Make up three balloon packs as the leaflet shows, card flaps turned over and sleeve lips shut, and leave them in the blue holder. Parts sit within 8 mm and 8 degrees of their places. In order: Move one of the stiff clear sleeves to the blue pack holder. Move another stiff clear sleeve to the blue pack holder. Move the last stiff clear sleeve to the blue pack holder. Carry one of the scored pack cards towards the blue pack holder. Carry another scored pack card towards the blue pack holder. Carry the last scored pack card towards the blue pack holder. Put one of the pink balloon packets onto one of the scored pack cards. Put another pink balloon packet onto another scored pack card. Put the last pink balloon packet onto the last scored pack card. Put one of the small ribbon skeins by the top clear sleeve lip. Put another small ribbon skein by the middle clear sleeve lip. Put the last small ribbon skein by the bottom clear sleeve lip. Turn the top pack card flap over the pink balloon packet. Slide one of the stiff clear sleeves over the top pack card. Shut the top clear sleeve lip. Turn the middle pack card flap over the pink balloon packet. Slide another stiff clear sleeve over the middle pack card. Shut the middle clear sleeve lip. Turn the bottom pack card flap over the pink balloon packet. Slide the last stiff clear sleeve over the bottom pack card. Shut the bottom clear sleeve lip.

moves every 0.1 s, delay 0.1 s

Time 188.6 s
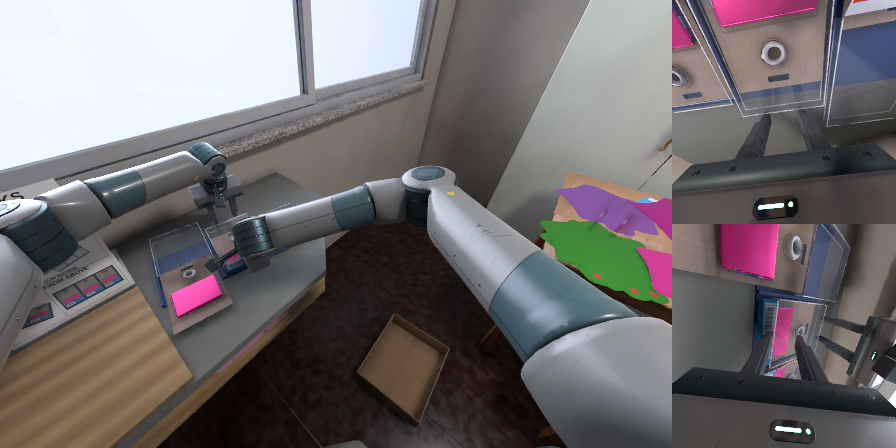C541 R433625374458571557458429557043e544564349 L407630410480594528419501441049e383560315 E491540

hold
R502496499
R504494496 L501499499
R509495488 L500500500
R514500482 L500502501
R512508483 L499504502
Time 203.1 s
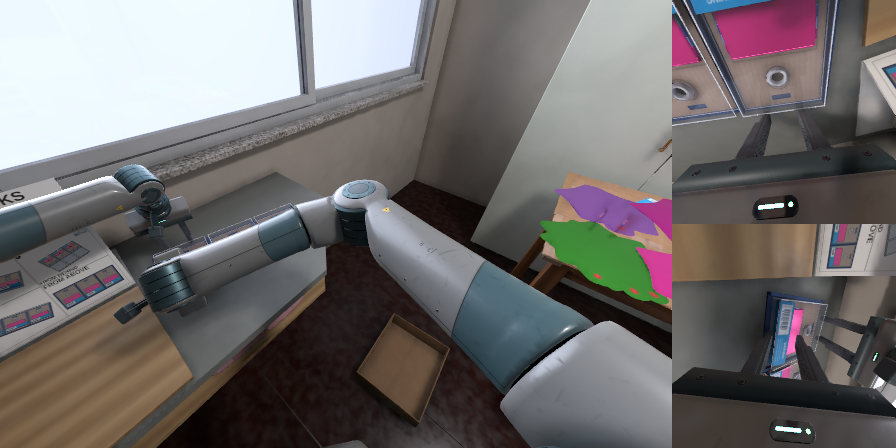C541 R407626347458571557458429557043e513565340 L380632384480594528419500441049e356561289 E491540

R498472504 L501499499
R490482514500501500500
R490497514
R495509507
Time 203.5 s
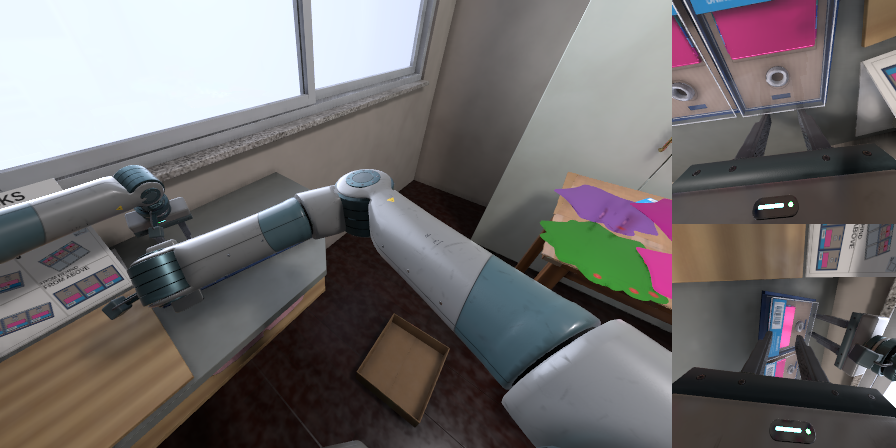C541 R406619348459571557459429557043e512561340 L380632384480594528419500441049e356561289 E491540

R501515499
R504516495
R505516494
R504517496
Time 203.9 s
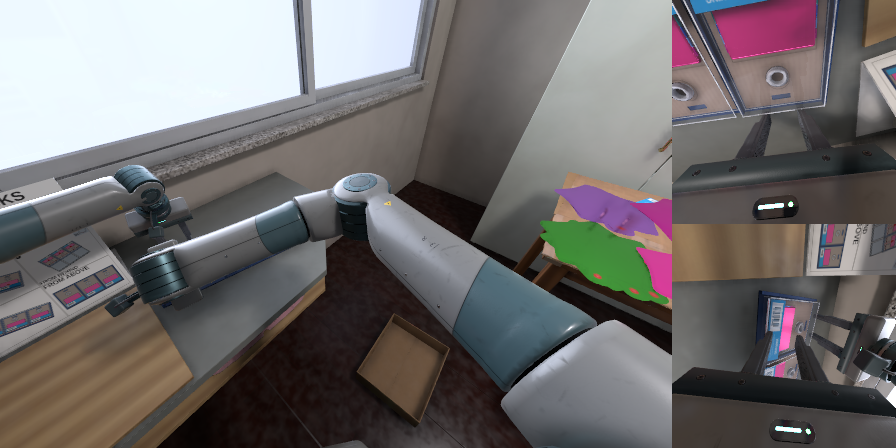C541 R406622349459571557459429558042e512563340 L380632384480594528419500441049e356561289 E491540

R501513499
R499508502
R498503503
hold
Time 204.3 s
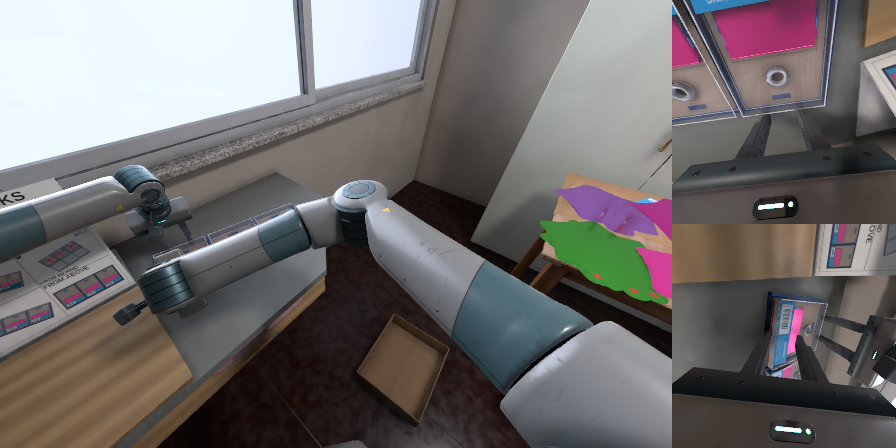C541 R406628348459571557459429558043e512566340 L380632384480594528419500441049e356561289 E491540

hold
hold
R506493493 L500488501
R512486485 L500476502
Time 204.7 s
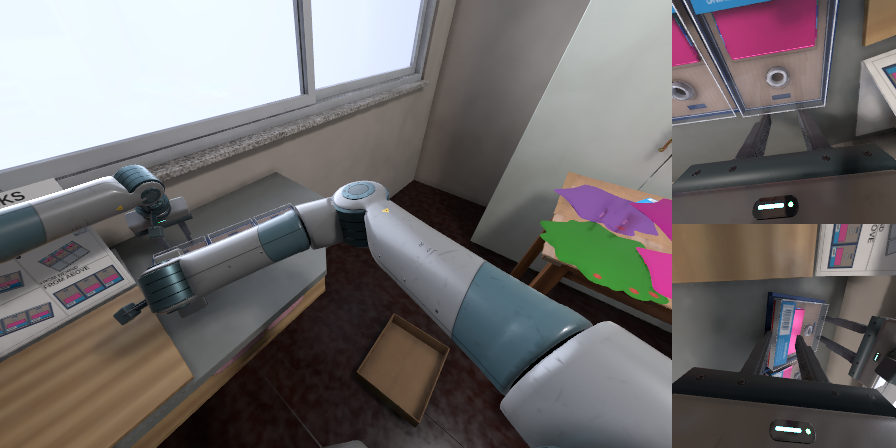C541 R406628348459571557459430558043e513566340 L380631384480594528419500441049e356561289 E491540

R520476473 L507461503497500498500
R525468466e504490503 L518454501494500496500e511477515
R526462465e506480505 L534454496489500492500
R524460469e504477504 L548460491486500490500
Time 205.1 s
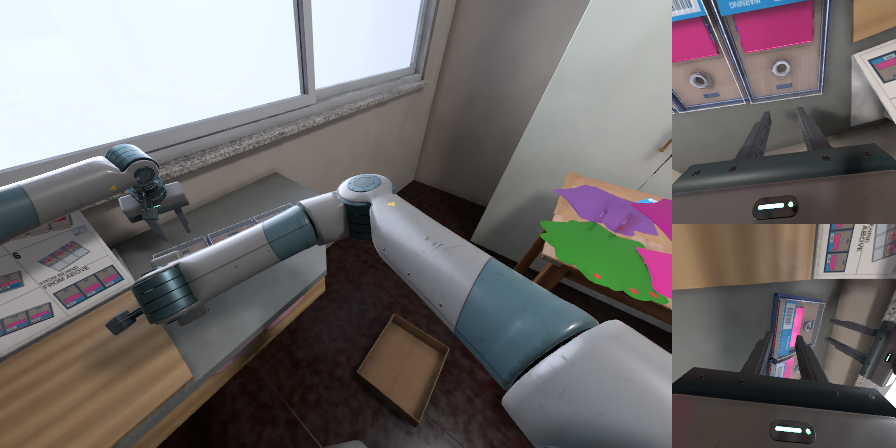C541 R412620340458571557459429557043e515564341 L383620385483596524419500441049e357556291 E491540

R519464476e502475503 L554467488484500489500
R514472482e500483501 L554472488484500489500
R508483489 L544476489487500491500
R504491494 L534481491490500493500
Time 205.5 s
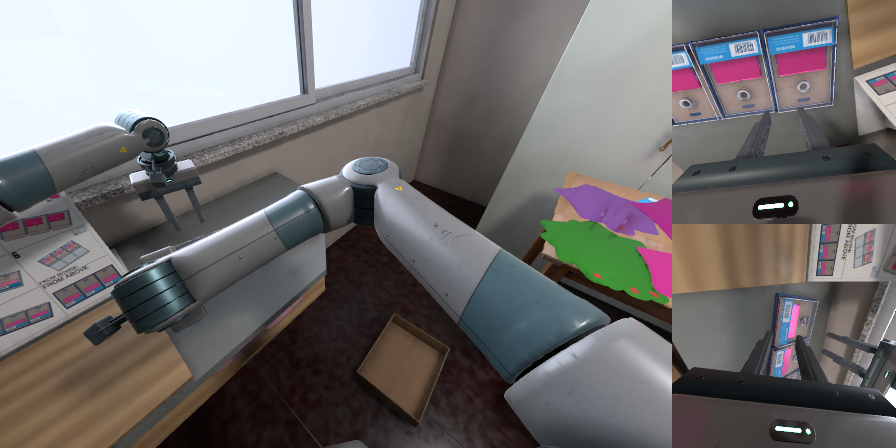C541 R418609332458571557459429557043e515555342 L401608381496600505419500441049e366549302 E491540

L520489494
L510494497
L504498499499500499500
hold
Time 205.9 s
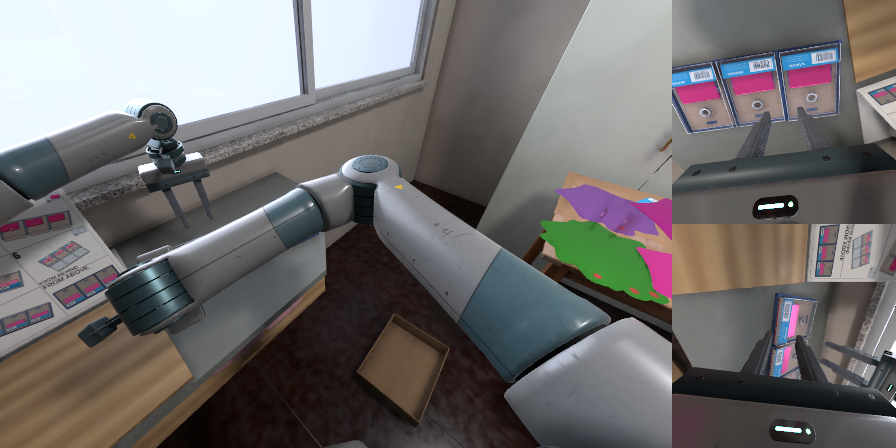C541 R418608332459571557459429558043e515555342 L406605380500600500419500441049e369548304 E491540

L501499499
hold
hold
hold
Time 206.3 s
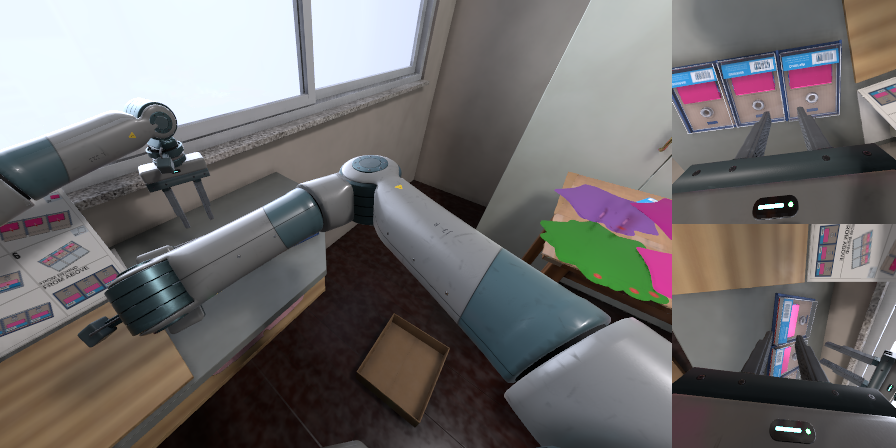C541 R418608332459571557459429558043e515555342 L406605380500600500419500441049e369548304 E491540

hold
hold
hold
hold
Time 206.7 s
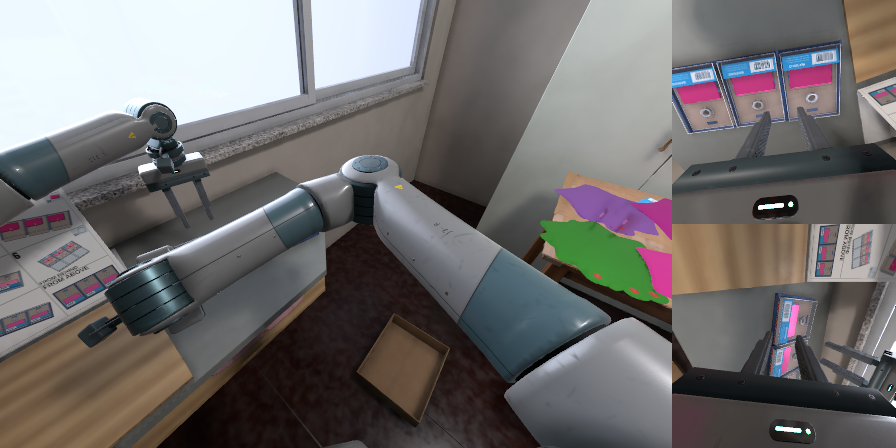C541 R418608332459571557459429558043e515555342 L406606380500600500419500441049e369548304 E491540

done
